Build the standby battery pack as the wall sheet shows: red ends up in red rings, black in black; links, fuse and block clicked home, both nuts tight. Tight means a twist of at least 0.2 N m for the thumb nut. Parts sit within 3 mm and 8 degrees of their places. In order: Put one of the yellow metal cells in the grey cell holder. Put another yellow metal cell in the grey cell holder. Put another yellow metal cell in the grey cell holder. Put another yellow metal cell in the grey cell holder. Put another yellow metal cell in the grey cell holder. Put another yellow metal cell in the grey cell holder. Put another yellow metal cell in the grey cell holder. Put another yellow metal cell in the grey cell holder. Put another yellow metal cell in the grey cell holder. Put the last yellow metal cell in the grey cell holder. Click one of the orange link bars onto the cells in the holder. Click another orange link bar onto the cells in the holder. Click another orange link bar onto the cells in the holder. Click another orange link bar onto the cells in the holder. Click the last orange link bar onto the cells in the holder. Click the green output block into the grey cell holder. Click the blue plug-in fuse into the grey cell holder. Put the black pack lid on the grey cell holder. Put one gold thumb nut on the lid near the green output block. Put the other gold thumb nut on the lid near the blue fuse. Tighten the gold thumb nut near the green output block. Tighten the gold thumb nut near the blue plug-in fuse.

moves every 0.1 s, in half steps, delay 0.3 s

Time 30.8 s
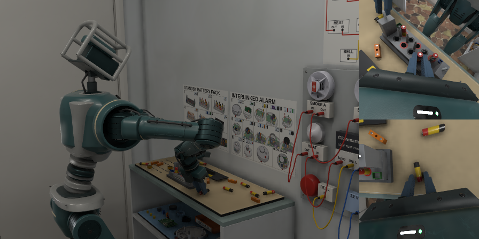C511 R521657660533590528567499426020e523577579 L501650710464560428410499544013e448596750

R499490502501500503500 L500488500
R498478503502502504500 L501476503501498498500
R497460508503504509500 L499454509506496494500e486466534
R497442512504508517500 L495436518511494490500e470450550
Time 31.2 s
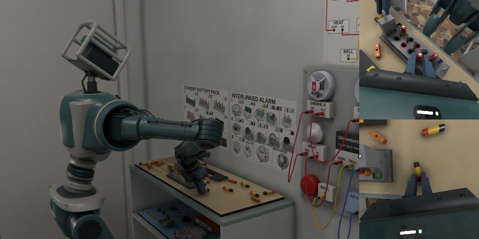C511 R521657660533590528567499426012e523577579 L501650710464560428410499545017e448596750

R496426524505512529500 L490422534518490483500e451436566
R492418535506518542500 L486420548522486476500
R490422546505522555500 L484436559527484472500
R485430552504526564500 L483458560527484472500
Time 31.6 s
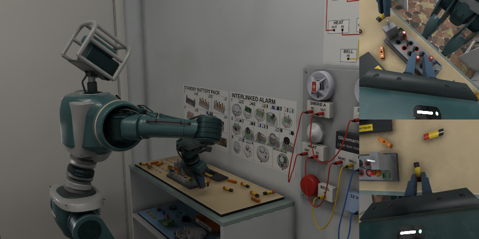C511 R520650661527592529565505424012e523573578 L500642712468564430409501542017e445590756

R484444559501528569500 L485482552525486476500
R484454559496528573500 L489496543520488480500
R482468557490528574500 L493508529513492487500
R484476559486526574500e514526574 L496510517507496493500
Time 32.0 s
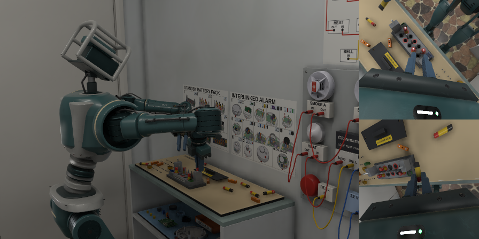C511 R518634670497595531546529416012e523566580 L497629723488580441406511534017e430578769

R484488559478524574500e511532586 L498508506504498498500
R485496557473522571500e508538595
R485510552470518569500
R489522550469514563500
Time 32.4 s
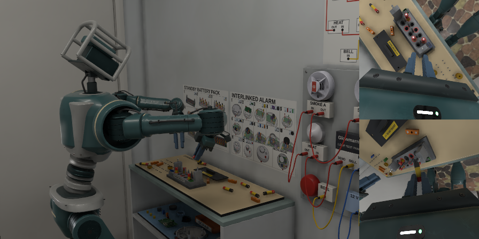C511 R515627680460587530514538409012e526570593 L495629729500586450406518529017e422575773

R492536542473510554500
R492548531476506541500
R495552518485504526500 L500502500
R497550508492502512500
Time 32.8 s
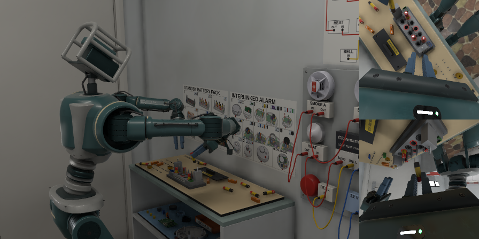C511 R512627692425562523485519403012e526580614 L495630729501587451406518529017e422576774

R499538502
R500524500
R500512500
hold
